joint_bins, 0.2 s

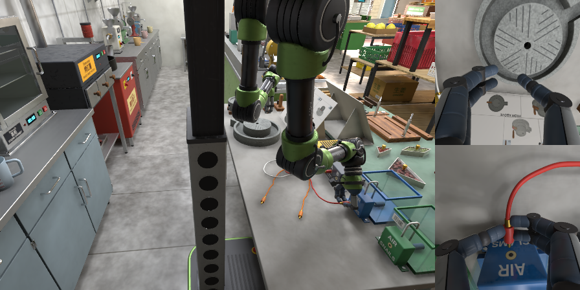R joints -31 5 75 -33 -103 -59, 418 -79 36, -3 1 -100, 2 100 0, 6, tips 0 -11 126, 12 11 130, -12 13 130. L joints 54 -10 117 -23 -75 -145, 263 546 192, 0 0 -100, 0 100 0, 29, tips 0 24 145, 12 -22 147, -12 -22 147. Torso joints 741. Base. Camera -148 -756 764, 8 85 -52, 99 -10 -1

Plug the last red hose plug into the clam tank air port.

130 133 123 122 134 118 0 128 128 128 128 128 128 128 128 128 128 128 128 128 128 128 59 128 128 128 128 128 128 128 128 128 128 128 128 128
